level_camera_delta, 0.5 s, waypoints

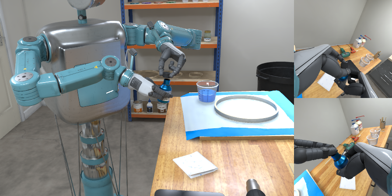R 57 385 997, 83 47 29, 27 10 -96, 16, tips 10 22 123, 17 60 125, 6 46 60. L 58 313 1003, -38 56 -73, -91 -10 40, 11, tips 16 -28 124, 16 -63 125, 7 -44 63. Camera 660, -1 37 93, 100 4 0

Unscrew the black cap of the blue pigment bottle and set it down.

R500510501500500499485t508550476i509448461m500499502 L534496513500496499489t501483495i502517494m500500501
